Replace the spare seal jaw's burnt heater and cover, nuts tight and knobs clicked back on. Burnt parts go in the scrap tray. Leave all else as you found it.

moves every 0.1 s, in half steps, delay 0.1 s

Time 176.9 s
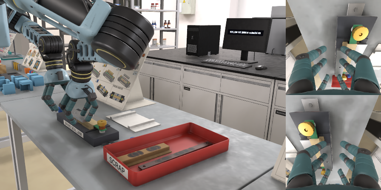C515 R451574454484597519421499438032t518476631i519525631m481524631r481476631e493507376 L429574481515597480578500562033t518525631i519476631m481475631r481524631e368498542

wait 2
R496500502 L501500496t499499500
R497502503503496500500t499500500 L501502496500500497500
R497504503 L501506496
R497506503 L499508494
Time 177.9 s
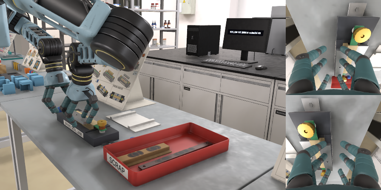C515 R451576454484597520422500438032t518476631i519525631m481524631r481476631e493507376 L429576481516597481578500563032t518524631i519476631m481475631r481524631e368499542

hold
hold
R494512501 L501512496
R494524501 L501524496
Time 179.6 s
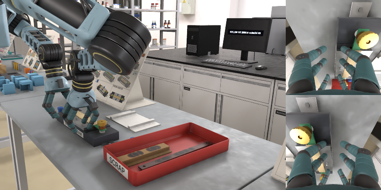C515 R451580454484597520422500437033t518475631i519525631m481524631r481476631e492509376 L429580481516597480578499563034t518526631i519476631m481475631r481524631e368501541

R509446495498500499500t500501500 L494452508502500501500t500499500
R519436495497500497500 L492442517503500503500
R550442492492500494500 L486450543506500505500
R583460490489500491500 L479464570511500509500e466456516
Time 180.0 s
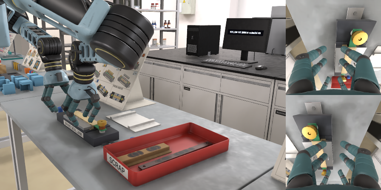C515 R454573453485597520422501437032t518476631i519525631m481524631r481476631e493506374 L428574483516597481578499563034t518525631i519476631m481475631r481524631e366499542

R612478485484500487500 L470482597514500514500
R632492483481500485500 L465494616519502518500
R642500481477500484500e514466501 L463500625521502519500
R643506482478502482500 L463506625522502518500
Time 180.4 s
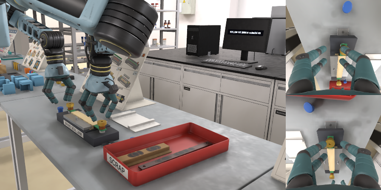C515 R473570450492599511422500437032t518476631i519525631m481524631r481476631e495500372 L423571500508599490578500562033t518525631i519476631m481475631r481524631e358491545

R626518484481502485500 L466518609519500515500
R601532486484502487500 L472532588516500513500
R568550489489500491500 L479548558512500510500
R539562493493500492500 L488556531
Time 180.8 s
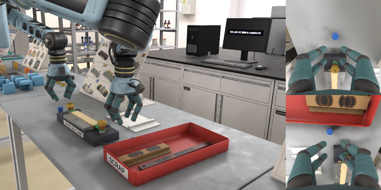C515 R489573448497600502422499438032t518476631i519525631m481524631r481476631e496498373 L419574514502600497578500562033t518525631i519476631m481475631r481524631e354490545

R517558495497500495500 L494550513
R505544497 L497536503
L497522500
hold
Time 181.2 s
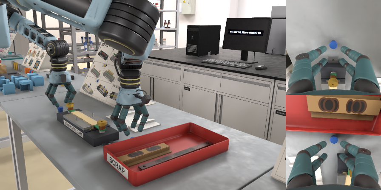C515 R493581448500600500422500438032t518476631i519525631m481524631r481476631e496501375 L418582517500600500579500562033t518525631i519476631m481475631r481524631e355493545

R498504499
hold
hold
hold
R496516499 L500514497e513500500
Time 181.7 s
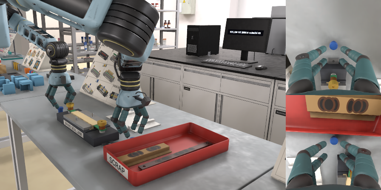C515 R493582448500600500422500438032t518476631i519525631m481524631r481476631e496501376 L418582517500600500579500562033t518525631i519476631m481475631r481524631e355493545

R494530498 L500528497
R494536498 L501534498
R497530497 L501528498
L500518497
